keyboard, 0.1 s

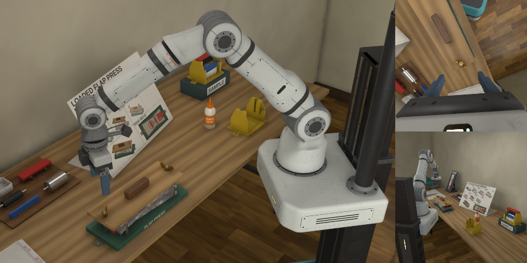R -265 927 1108, 0 100 1, 48 1 -88, 80. Base. Camera 1943, 0 57 82, 100 0 0

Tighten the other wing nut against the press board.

esc
